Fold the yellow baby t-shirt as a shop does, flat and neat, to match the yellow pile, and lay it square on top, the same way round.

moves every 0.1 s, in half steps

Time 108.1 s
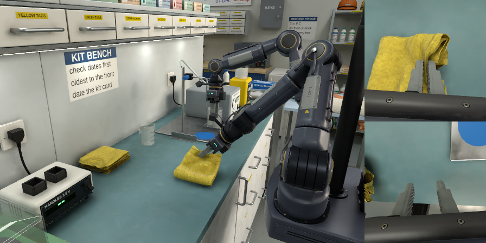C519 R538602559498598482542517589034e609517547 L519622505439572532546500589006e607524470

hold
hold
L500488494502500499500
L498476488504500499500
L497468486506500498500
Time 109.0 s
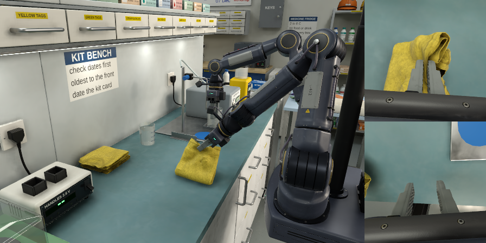C519 R538602559498598482542517589034e609517547 L518613502440572536547495588006e601514456

L488464490507500495500
L485466495506500498500
L484468497506500498500
L480470503506498498500
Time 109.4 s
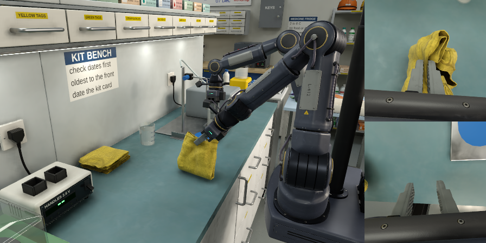C519 R538602559498598482542517589034e609517547 L514606500442572539546490588006e593509444

L476472505506498498500
L471470509e446492458
L466470511504500499500e440494459
L458470514506500498500e441498469
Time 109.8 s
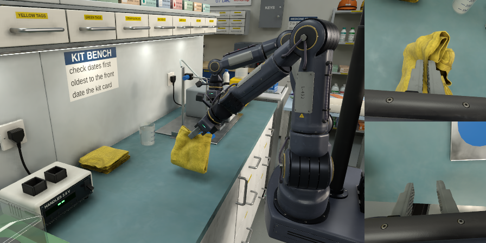C519 R538602559497598482542517589034e609517547 L508600502443571540546487588006e583507436

L454472515506500498500e445502480
L451472518506500498500e448504486
L448474520506498498500
L448478520506498498500
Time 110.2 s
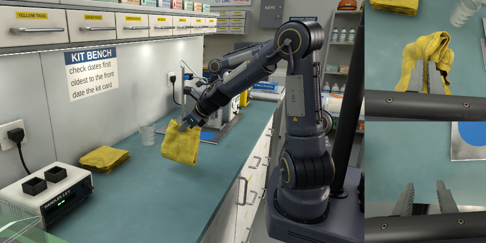C519 R538602559497598482542517589034e609517547 L497595506444571543545482588006e572508432

L448484522506500498500
L450488521506500498500
L452492520
L452494520504500499500
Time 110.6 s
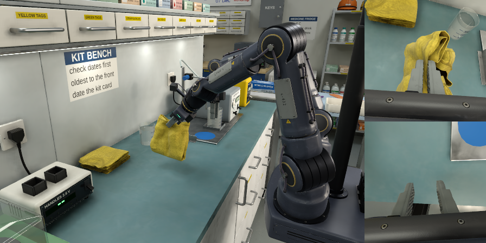C519 R537602559498598482542517589034e609517547 L486593511445570545544479587006e562510434

L452494520504500499500
L452496520504500499500
L453494522504500500500
L452496520504498500500
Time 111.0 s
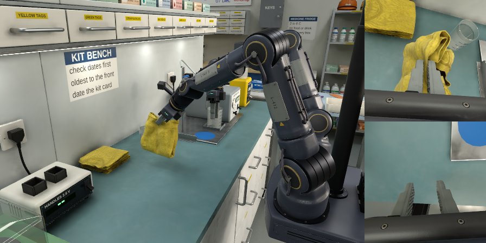C519 R537602559497598482542517589034e609517547 L475592516445570546544476587006e553514436

L455496521
L453496522504500499500
L453496522
L452496520504500499500
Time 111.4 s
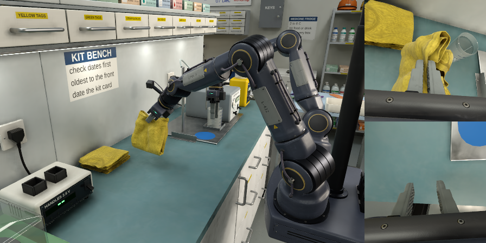C519 R538602559497598482542517589034e609517547 L465592521446569548543474587006e545519440

L455496521504500500500
L455496521504498500500
L455496523504498500500
L457496523504500499500
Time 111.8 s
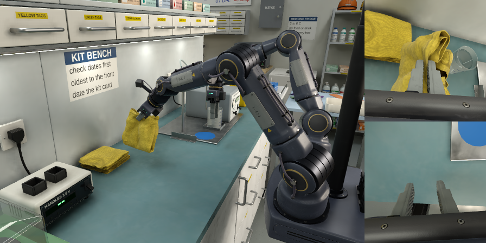C519 R537602559498598482542517589034e609517547 L455591526446568549542472586006e538525443

L456496521504500499500
L457496523
L462496523
L461496521503500501500
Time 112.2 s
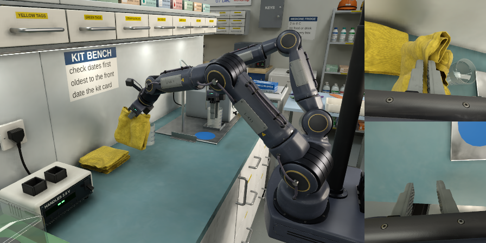C519 R537602559498598482542517589034e609517547 L446591531446568550542470586006e531532447

L462498519504500500500
L464498518
L467496519504500499500
L467496519
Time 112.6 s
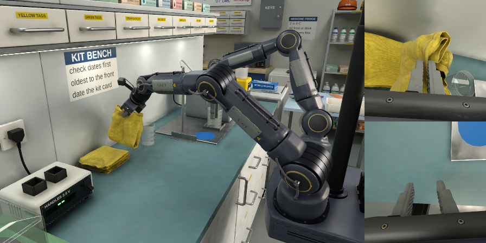C519 R538602559497598482542517589034e609517547 L437591536447567551542468585006e525540452

L470498516
L472498517503498501500
L473498514
L475496514
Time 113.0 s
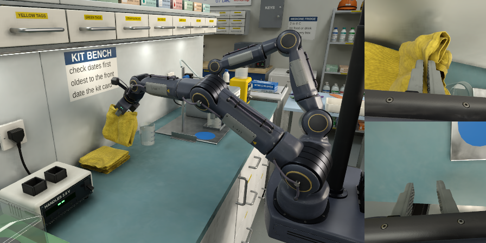C519 R538602559498598482542517589034e609517547 L431591539447567552541467585006e521549457

L479496512502500499500
L488498507
hold
hold
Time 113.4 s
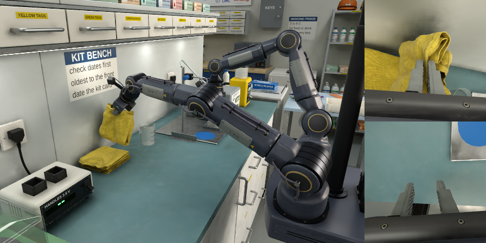C519 R537602559498598482542517589034e609517547 L427591541447567552541466585006e520555461

hold
hold
hold
hold
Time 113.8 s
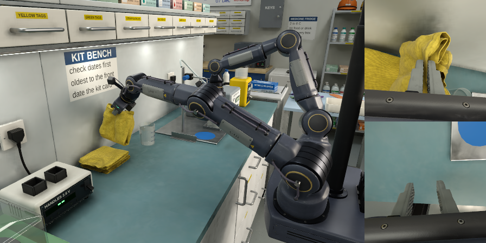C519 R538602559498598482542517589034e609517547 L427590541447567552541466585006e520555461

L506500498
hold
hold
hold
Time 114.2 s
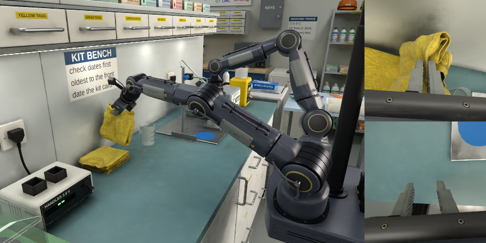C519 R538602559498598482542517589034e609517547 L428591541447567552541466585006e520555460

hold
hold
hold
hold
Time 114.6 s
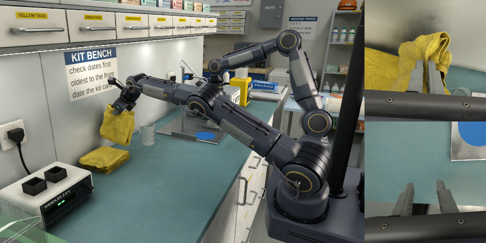C519 R538602559498598482542517589034e609517547 L428591541447567552541466585006e520555460

hold
hold
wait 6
L503502503502500499500
L505508509504500499500
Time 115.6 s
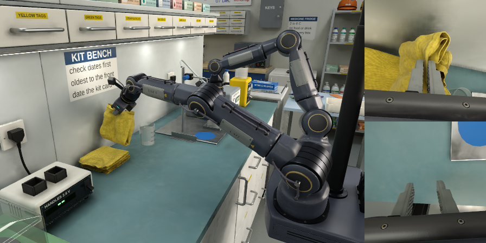C519 R538602559498598482542517589034e609517547 L428591542447566553541465585006e520555461

L506514511506500498500
L506516511506500498500
L506514511506500498500
L506514511506500498500
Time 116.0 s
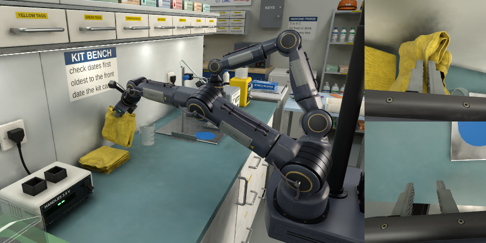C519 R537602559498598482542517589034e609517547 L429594544448565555540462583006e519556461

L505514509507500497500
L505516507507500497500
L505516507507500497500
L504516505507500497500
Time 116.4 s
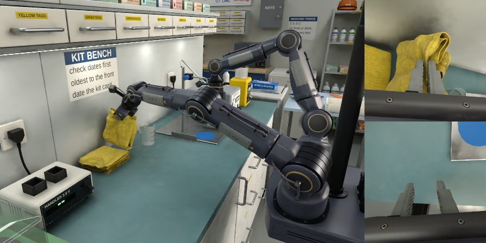C519 R537602559498598482542517589034e609517547 L429598547449564558539457581006e518558461

L503514503507500497500
L505514502507500495500
L504512500507500495500
L504510500507500497500
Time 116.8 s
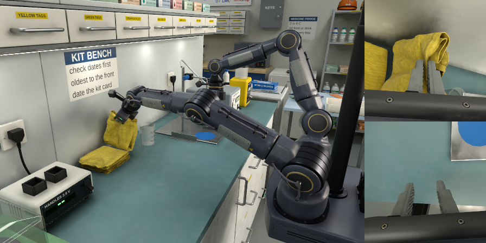C519 R538602559498598482542517589034e609517547 L429601548451562561537452579006e517559460

L502508499507500497500
L500506496507500497500
L498506488506500498500
L496504482506500498500
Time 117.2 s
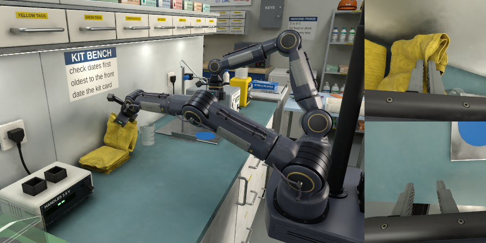C519 R537602559498598482542517589034e609517547 L429603547452560564536447577006e516560457

L492504478
L487504471504500499500
L486502469506502498500
L487502466506500498500
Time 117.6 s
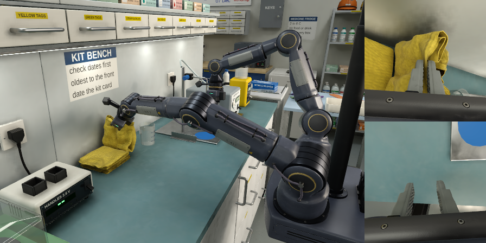C519 R538602559498598482542517589034e609517547 L426604542453559566536444575006e513560452

L488504468504500499500
L489506472504500499500
L490508474503502497500
L488508474503502497500
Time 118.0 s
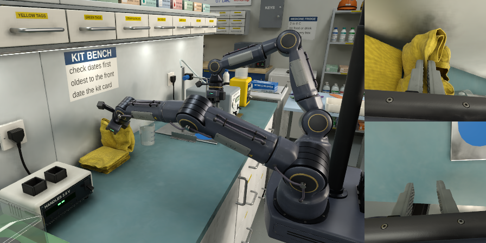C519 R537602559498598482542517589034e609517547 L424606536455558568535442573006e511561447

L488508473503500497500
L490510474
L490510474504500499500
L491510476
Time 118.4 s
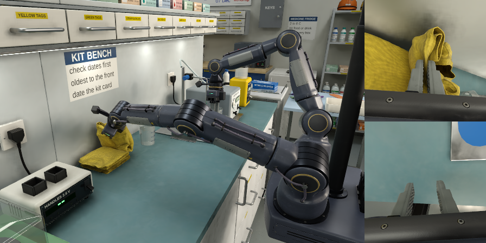C519 R537602559498598482542517589034e609517547 L421608531456557569534439572006e509563443

L491512476503502497500
L492510478
L490512478504500499500
L492512479
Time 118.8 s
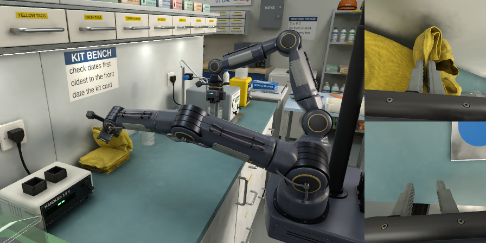C519 R537602559498598482542517589034e609517547 L418611526457556571534437570006e507566440

L494516479504500499500
L492516479504500499500
L494516483504500499500
L494514485504500499500
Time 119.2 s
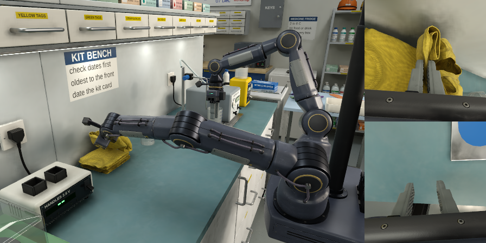C519 R537602559498598482542517589034e609517547 L416615522458555572533435569006e506569437

L497512486
L497512486502500499500
L498514488
L498514488502500499500
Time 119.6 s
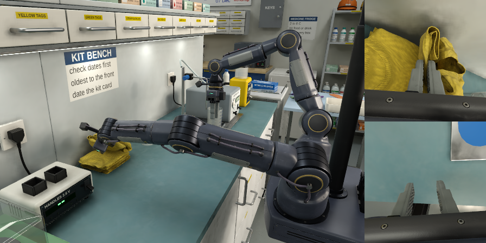C519 R537602559498598482542517589034e609517547 L415618520458554573533434568006e505572435

L498512490
L499510492
L500510494
L500508494
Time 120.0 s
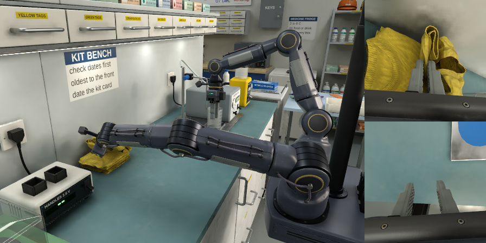C519 R537602559498598482542517589034e609517547 L414621518458554573533434567006e504574434

L500508494502500499500
L500508496
hold
L501500497
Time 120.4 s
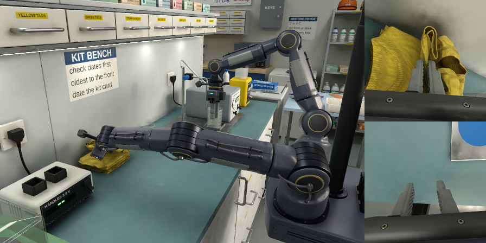C519 R537602559498598482542517589034e609517547 L414623517459553574532433567006e504576434

hold
hold
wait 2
L504496500
hold
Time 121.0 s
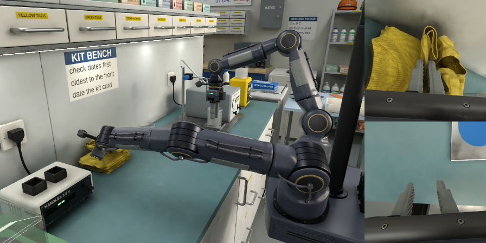C519 R537602559498598482542517589034e609517547 L414623517458553574532433567006e504576434

L503496501
hold
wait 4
L502500495
L502502493502500499500
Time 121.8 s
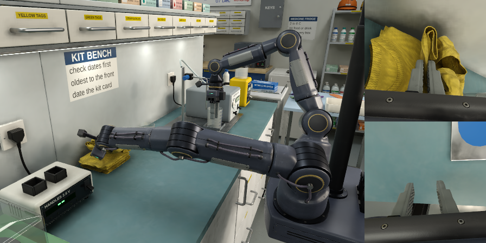C519 R537602559498598482542517589034e609517547 L413623517459553574532433567006e504576434

L499504492
L498504490502500499500
L498504488504500499500
L498506488
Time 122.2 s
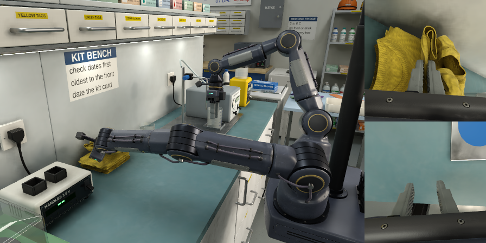C519 R537602559498598482542517589034e609517547 L413624515459552575532431565006e504577433

L498508490502500499500
L498506490502500499500
L498504488504500499500
L498504488
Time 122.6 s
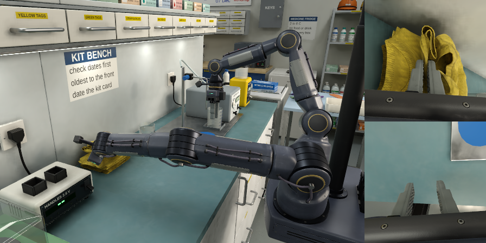C519 R537602559498598482542517589034e609517547 L412626513459551576531430564006e503580432

L498504490
L500502494
hold
hold
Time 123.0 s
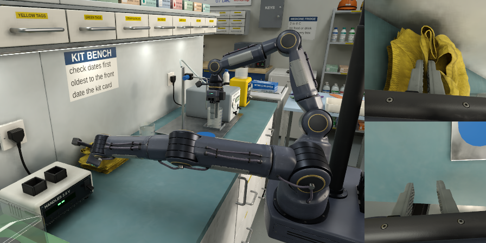C519 R537602559498598482542517589034e609517547 L411627512460551576531430564006e503581431

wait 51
L500498496496500501500
L500500494491500505508
L500498494491500505500
L500496496493500503520
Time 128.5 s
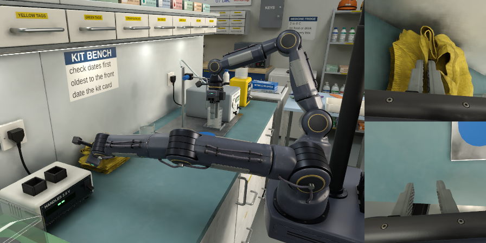C519 R537602559498598482542517589034e609517547 L411627511458553574533433567006e503580432

L500494496494500502500
L503494497496500501512
L503494497496498501500
L503494497497500503500
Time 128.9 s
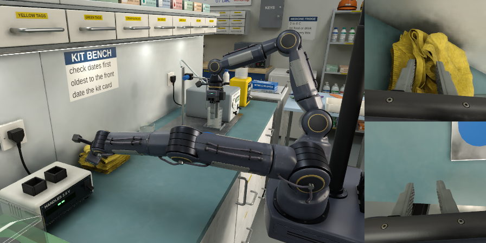C519 R537602559498598482542517589034e609517547 L410626511457555572533436569030e503578432

L505494496495500504500
L504494492494500502500
L503492490494500502500
L502492489494500502500
